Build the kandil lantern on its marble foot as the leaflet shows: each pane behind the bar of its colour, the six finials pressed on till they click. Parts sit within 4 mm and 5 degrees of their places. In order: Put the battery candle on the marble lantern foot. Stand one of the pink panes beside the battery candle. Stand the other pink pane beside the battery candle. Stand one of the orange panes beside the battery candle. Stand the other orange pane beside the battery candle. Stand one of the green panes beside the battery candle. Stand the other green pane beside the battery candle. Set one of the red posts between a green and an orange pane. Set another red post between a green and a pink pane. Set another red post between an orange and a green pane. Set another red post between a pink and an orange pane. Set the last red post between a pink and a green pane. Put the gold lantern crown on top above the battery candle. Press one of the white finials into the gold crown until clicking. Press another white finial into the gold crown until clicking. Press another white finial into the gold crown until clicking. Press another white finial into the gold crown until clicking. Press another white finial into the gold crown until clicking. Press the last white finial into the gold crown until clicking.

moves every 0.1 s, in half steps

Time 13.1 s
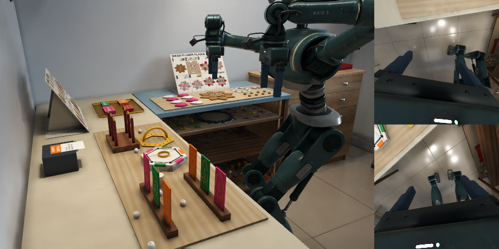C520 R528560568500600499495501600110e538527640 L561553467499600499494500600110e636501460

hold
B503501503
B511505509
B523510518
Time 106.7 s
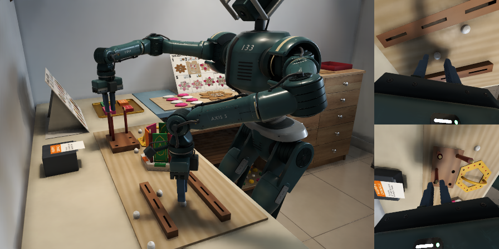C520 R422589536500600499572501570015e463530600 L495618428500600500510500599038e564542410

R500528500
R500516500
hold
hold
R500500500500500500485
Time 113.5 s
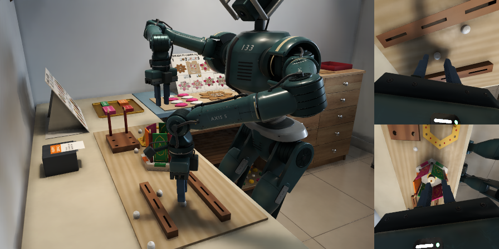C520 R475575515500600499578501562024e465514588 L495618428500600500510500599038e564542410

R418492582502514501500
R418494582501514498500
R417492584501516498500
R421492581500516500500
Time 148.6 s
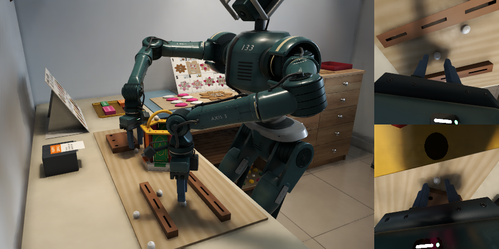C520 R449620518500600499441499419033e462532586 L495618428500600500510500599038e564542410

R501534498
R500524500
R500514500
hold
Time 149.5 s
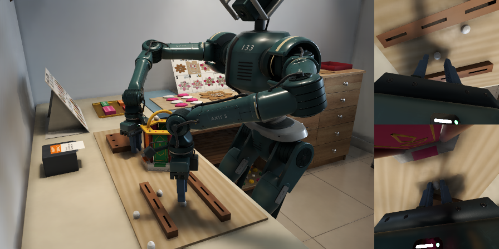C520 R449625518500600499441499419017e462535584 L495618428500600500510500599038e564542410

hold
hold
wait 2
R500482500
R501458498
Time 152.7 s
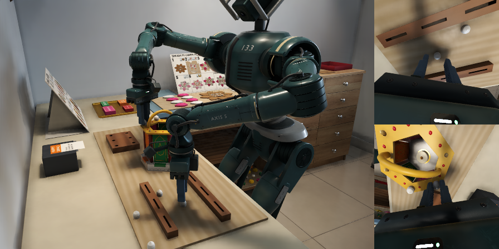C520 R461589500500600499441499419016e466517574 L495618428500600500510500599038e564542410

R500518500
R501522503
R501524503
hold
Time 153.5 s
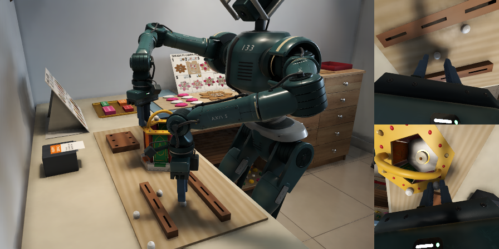C520 R462590499499600499441499419016e466518573 L495618429500600500510500599038e564542410

R501500503
R499496502
R499494502
hold
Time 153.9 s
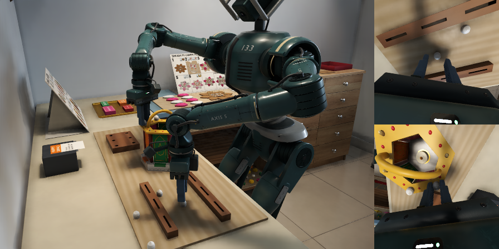C520 R461589500500600499441499419016e466517574 L495618428500600500510500599038e564542410

R500496500
hold
hold
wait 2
R500502500
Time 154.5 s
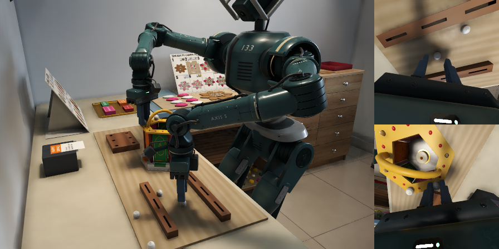C520 R461589500500600499441499419016e466517574 L495618428500600500510500599038e564542410

R500504500500500500510
R499506502
Re502494496
hold
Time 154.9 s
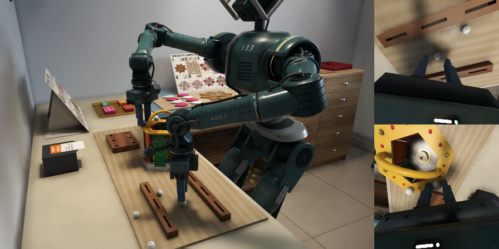C520 R461590500500600499441499419026e466517574 L495618428500600500510500599038e564542410

R501496498500500500508 L500504500500500500491
R502478501 L499518502
R499456506 L499530502
R496442529 L499532502
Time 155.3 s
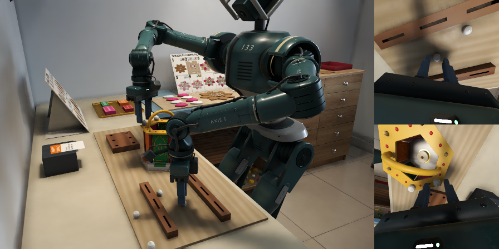C520 R461585500500600499441499419034e467514574 L494621429500600500510500599029e563543411

R495440557 L499526502500500500471
R492456586 L500516500
R491480605
R489498615
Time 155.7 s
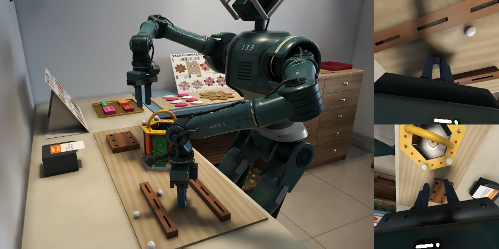C520 R460576517499600499441499419034e467510591 L494624429500600500510500599017e563545411

R489504615503500499500
R490508616
R489506613
R490506612
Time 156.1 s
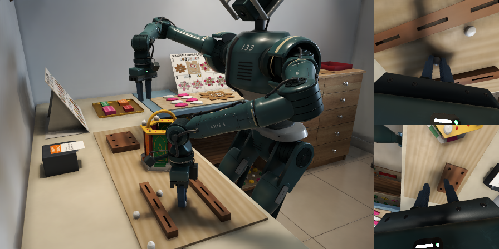C520 R457577541499600499441499419034e470512615 L494624429500600500510500599016e563545411

R490506607e539520596
R492504586e536516573
R494502563
R497502531
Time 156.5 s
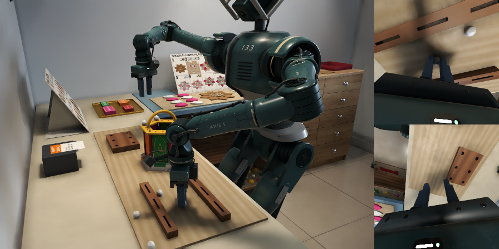C520 R455578559499600499441499419034e478517631 L494624429500600500510500599016e563545411

R498502510501500498500 L502502501500500500500
hold
hold
L502482501
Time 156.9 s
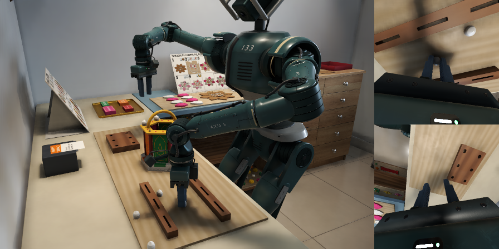C520 R455578561500600500441500419034e478517632 L494624429500600500510500599016e563545411

L500456504
L497426523500504500500
L498412545500508500500
L499414567500514500500e486464502
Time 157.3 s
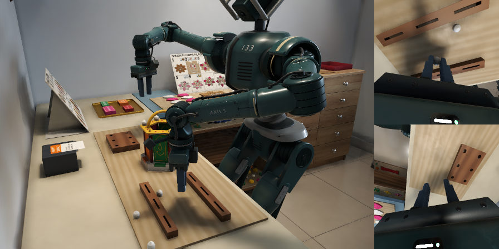C520 R455578561500600500441500419034e478517632 L494611433500600500513500599016e564541410

L498424584500518500500e474466508
L496434592500520500500e460470515
L497438597501522498500e454472519
L498440598501524498500e454472521
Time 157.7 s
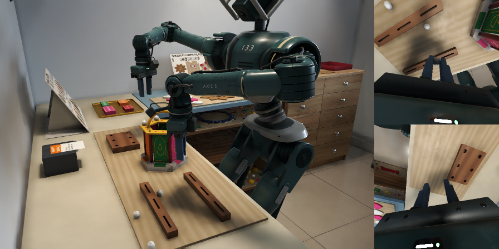C520 R455578561500600500441500419034e478517632 L494597452500600499527501596016e557534413

L498440600500524500500e449468526
L498442598500524500500
L497440597501524498500
L498440600501524498500
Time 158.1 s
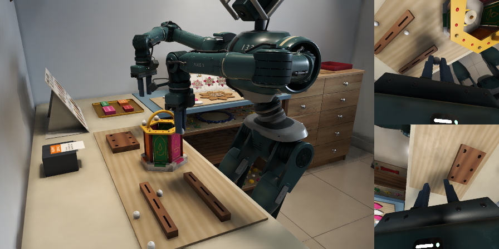C520 R455578561500600500441500419034e478517632 L493584473500600499544501590016e545527420

L498444600502522501500
L497460595502522501500
L498482584500520500500
L498518560500512500500e462498538
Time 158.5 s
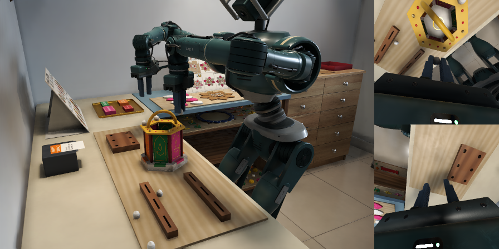C520 R455578561500600500441500419034e478517632 L493575493500600499557501582016e533523430

L498548534
L501552513
L501538503
L500520500
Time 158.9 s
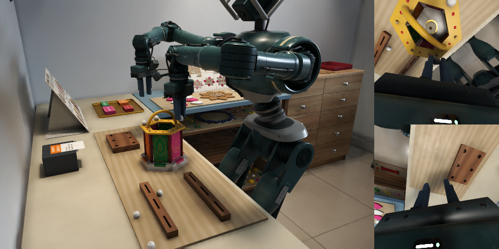C520 R455578560500600500441500419034e478517632 L493584497500600499559500581016e530526433

L501510498
hold
hold
hold
L499502502
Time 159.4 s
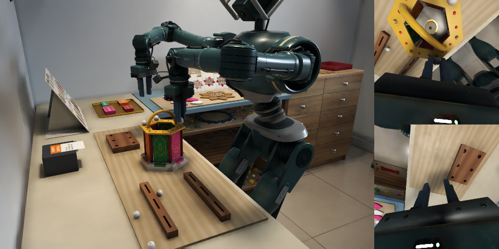C520 R455578561500600500441500419034e478517632 L493586497500600499559501581016e530527432

L499506502
L499510502
L500512500
L500512500
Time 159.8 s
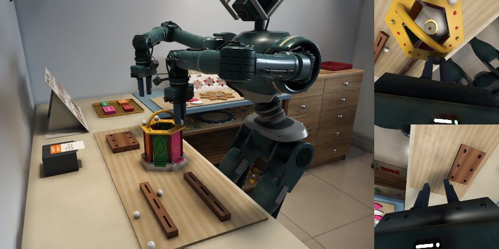C520 R455578561500600500441500419034e478517632 L493588497500600499559500581016e530528433

L500514500
L500516500
L500518500
R500500500 L502522501
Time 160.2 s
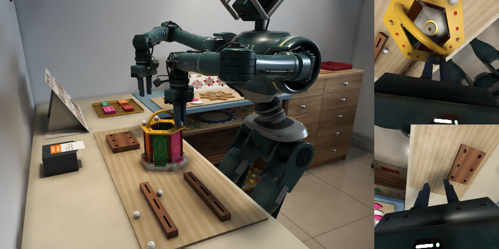C520 R455578561500600500441500419034e478517632 L492589498499600499559501581016e529529433

L503524499
hold
hold
hold
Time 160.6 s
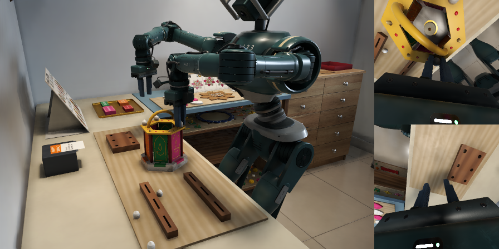C520 R455578561500600500441500419034e478517632 L492590498499600499559501581016e529529433

L501508498
L501500498
L501496498
L501494498
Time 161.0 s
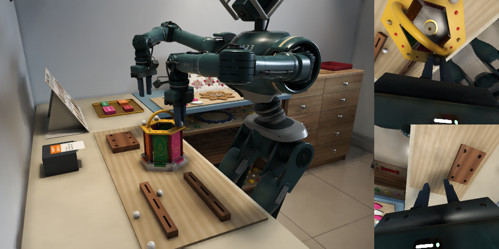C520 R455578561500600500441500419034e478517632 L493590497500600500559500581016e529529433

L500494500
L500496500
hold
hold
L500502500
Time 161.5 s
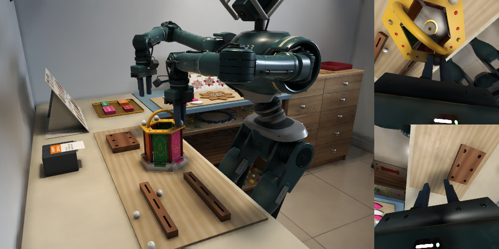C520 R455578561500600500441500419034e478517632 L493589497500600500559501581016e529529433

L500506500500500500510
hold
hold
hold
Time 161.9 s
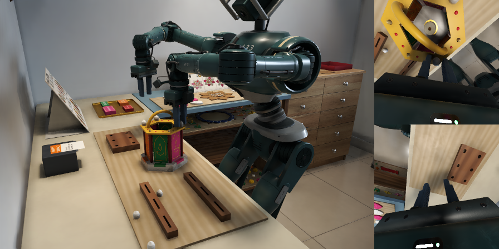C520 R455578561500600500441500419034e478517632 L493590497500600500559500581026e529529433

L500496500500500500512
L500480500
L500462496
L495450476e519468487
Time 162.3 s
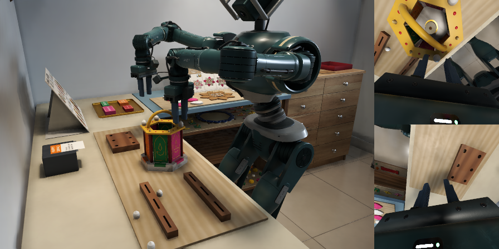C520 R455578561500600500441500419034e478517632 L493585497500600500559500581038e530527432

L492450453e530472476
L488472423
L486498404
L483516394
